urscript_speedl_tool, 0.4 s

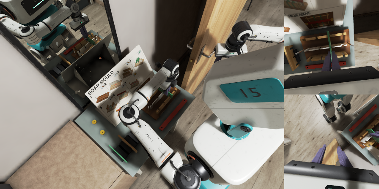R 378 771 543, 0 100 0, -99 0 11, 48. L 99 913 482, 0 100 0, 65 0 76, 4. Base. Camera 1856, -5 89 46, 100 5 0

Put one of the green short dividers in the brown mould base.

speedl(in_tool([0.000, 0.000, 0.000, 0.00, 0.00, 0.00]), a=5) # right
rq_move(159) # right
speedl(in_tool([0.000, 0.000, 0.026, 0.00, 0.00, 0.00]), a=5) # left
rq_move(255) # left
set_base([0.000, 0.000, 0.000])
